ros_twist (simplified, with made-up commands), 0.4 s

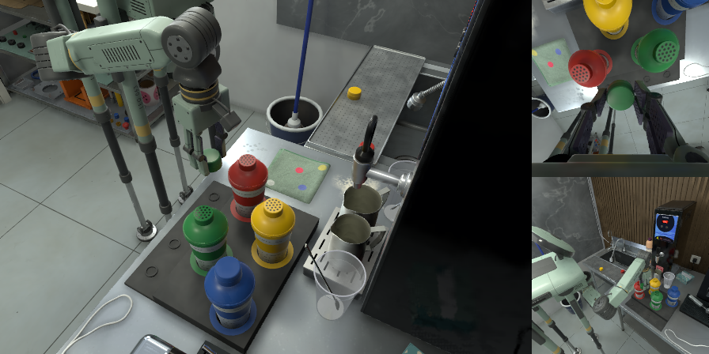R 554 -281 1041, 0 1 -100, -9 -100 -1, 43. Base. Camera 980 -653 1578, -42 54 -73, 79 61 0

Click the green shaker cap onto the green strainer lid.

twist: {linear: {x: 0.037, y: -0.166, z: -0.003}, angular: {x: 0.00, y: 0.00, z: 0.00}}
gripper: {position: 0.034}
cmd_vel: {linear: {x: 0.000, y: 0.000}, angular: {z: 0.000}}
